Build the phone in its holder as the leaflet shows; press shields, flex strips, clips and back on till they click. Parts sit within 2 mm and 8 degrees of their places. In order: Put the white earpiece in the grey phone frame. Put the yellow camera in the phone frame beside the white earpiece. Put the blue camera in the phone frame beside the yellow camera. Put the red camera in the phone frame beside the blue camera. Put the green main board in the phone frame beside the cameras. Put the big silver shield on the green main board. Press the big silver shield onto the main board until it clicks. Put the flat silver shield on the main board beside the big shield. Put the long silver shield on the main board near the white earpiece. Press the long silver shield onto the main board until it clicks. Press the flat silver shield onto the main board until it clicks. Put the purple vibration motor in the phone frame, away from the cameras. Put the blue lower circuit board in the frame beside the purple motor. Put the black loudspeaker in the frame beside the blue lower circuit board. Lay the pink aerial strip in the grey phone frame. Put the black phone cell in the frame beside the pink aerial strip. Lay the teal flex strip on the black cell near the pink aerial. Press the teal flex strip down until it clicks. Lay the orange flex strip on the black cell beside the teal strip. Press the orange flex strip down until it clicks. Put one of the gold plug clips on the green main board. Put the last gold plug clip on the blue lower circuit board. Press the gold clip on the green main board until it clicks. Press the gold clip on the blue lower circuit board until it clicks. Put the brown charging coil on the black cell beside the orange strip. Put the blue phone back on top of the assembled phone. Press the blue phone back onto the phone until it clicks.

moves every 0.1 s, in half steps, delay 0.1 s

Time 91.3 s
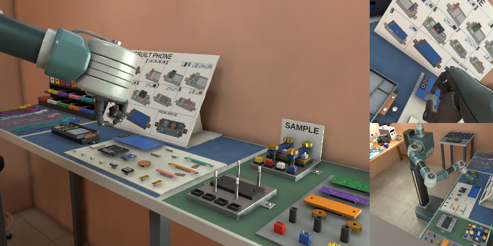C514 R443567510503600504568495573006t518532606i518561608m507545563r490542556l478542551e463514412

R397502580505502497500e444518602
R397504580e437516600
R403510573503500497500e431516590
R411512567505500497500e431514577
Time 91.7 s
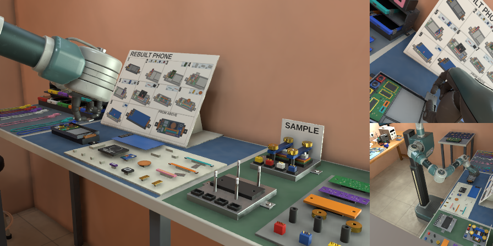C514 R422568527505600506569492572006t518532606i518561608m507545563r490542556l478542551e451518434

R430518552
R449526537502500499500
R473522521
R489508507
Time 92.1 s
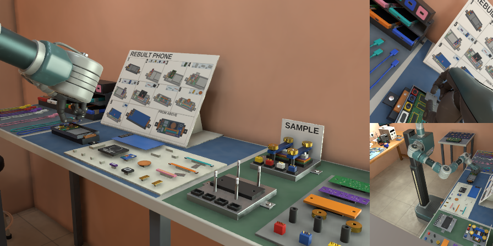C514 R408572538506599508569490572006t518532606i518561608m507545563r490542556l478542551e438521447

hold
hold
hold
R498500499
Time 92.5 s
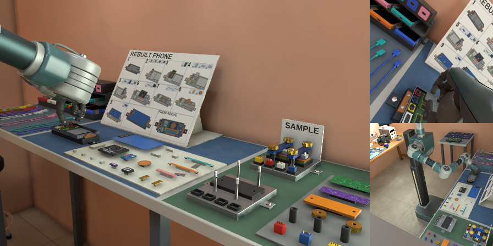C514 R408573538506599509569489572006t518532606i518561608m507545563r490542556l478542551e437522448

hold
hold
R500500500
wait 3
R497502497502500501500
R497506497
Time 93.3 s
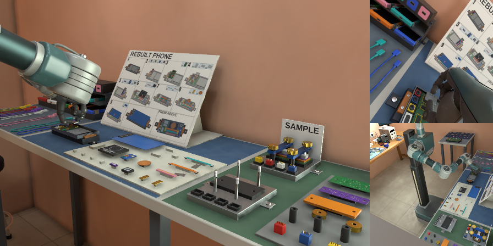C514 R408573538506599509569489572006t518532606i518561608m507545563r490542556l478542551e437522448

R497510497
R498510499
R498508499
R498506499
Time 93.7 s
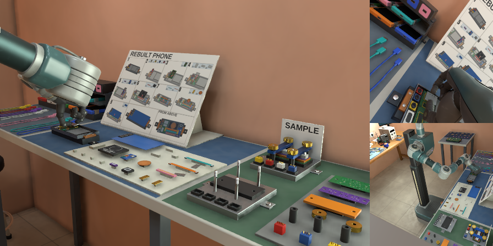C514 R408575538506599510569489572006t518532606i518561608m507545563r490542556l478542551e437523447

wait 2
Rt500504498i501495498r500501500
Rt500501499i500498499
Rt500499500i500501500r500499500
Rt500498500r500499500
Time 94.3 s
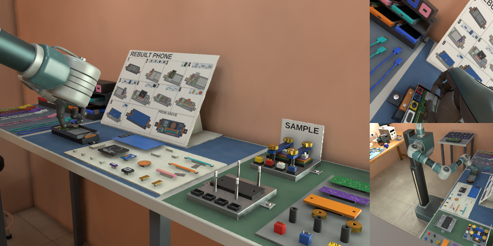C514 R408575538506599510569489572006t518532607i518561608m507545563r490543556l478542551e437524447

Rt500497500i500503500
Rt500498500
hold
R498496499
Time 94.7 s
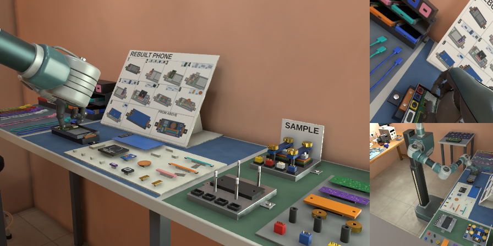C514 R408575538506599510569489572010t518529606i518563607m507545563r490542556l478542551e437524447

R498490499
R498480499i500501500m500499502r500500502l500499501
R499474496m500499506l500499503
R499474489r500499506l501498506
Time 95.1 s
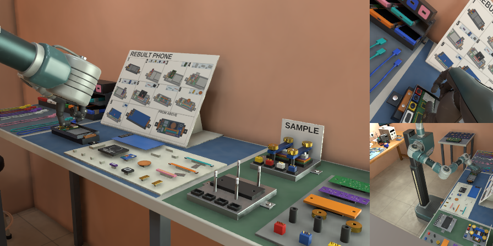C514 R408573538506599510569489572010t518529606i518564608m507544564r490542557l478541551e437523447

R498478485m500500506r500499504l500499504e513488498
R499486489m500500506
Rr500500502l500500502
hold
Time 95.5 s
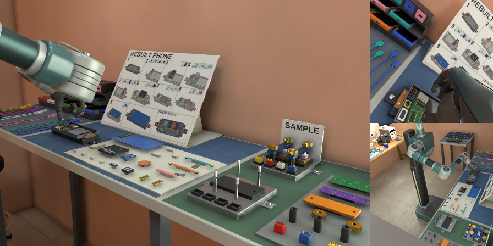C514 R408569536506599510569489572010t518529606i518564608m507543571r490541561l478540556e439521447

Rr500500502
R498502501499500502500t499497500i499503500r500500502l501500502
R503512503494500505500t499496500i499504500r500500502
R509522505488498507500r500500502
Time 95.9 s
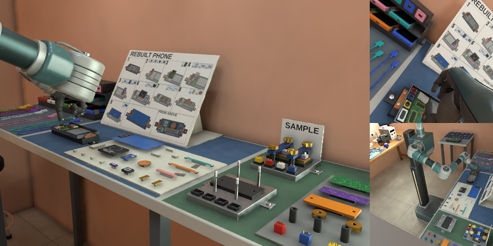C514 R408569536505599509569490572012t517528606i518566608m507543574r490541564l478540558e439521447

R511524505486496506500l500499501
R507520504488496505500
R504514501493498504500
R500510500
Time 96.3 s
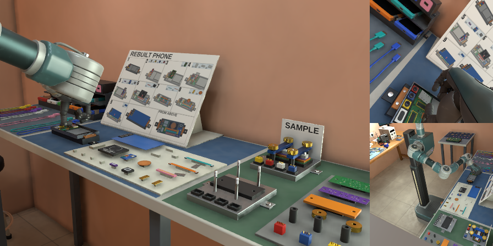C514 R411574537500600500568500574016t517525606i517568608m507543574r490541566l478539560e438521448

R498506499
R498504499
hold
R499500502
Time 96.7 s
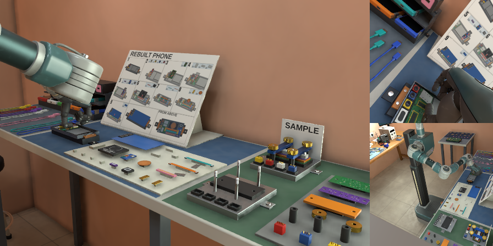C514 R411576537500600499568501574016t517525606i517568608m507543574r490541566l478539560e438522448

hold
R499498502
hold
R499498502
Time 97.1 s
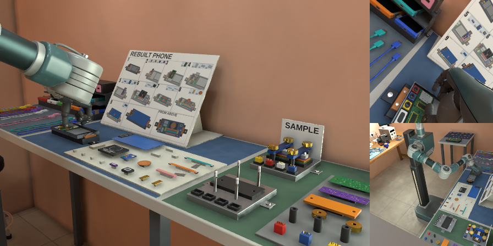C514 R411576537500600499568501574016t517525606i517568608m507543574r490541566l478539560e438522448

hold
hold
R498500499
hold
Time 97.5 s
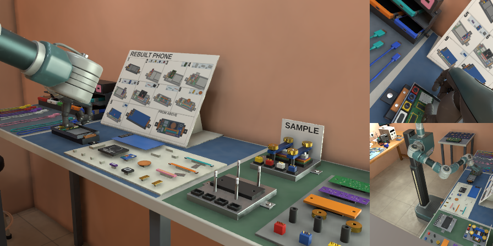C514 R411575537500600499568501574016t517525606i517568608m507543574r490541566l478539560e438522448

hold
R499496498
R497492497
R492488498
